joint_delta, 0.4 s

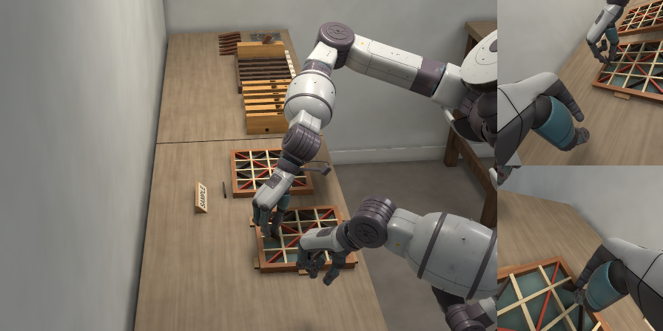R joints 142 25 -110 103 69 -45 58, 771 119 59, 4 8 -100, 82 56 8, 0, tips 22 47 153, 25 70 154, 9 55 83. L joints 150 79 -106 112 100 -60 -3, 682 381 134, 0 0 -100, -81 59 0, 5, tips 22 -40 153, 24 -76 155, 9 -55 93. Torso joints 311. Base. Camera 898 1373 1109, -5 -83 -55, -100 7 -2

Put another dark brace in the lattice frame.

R498492500499500509498501t501504499i501497499m500500500 L500500500500501500499499t500501501i500500500m499500500 B500500500
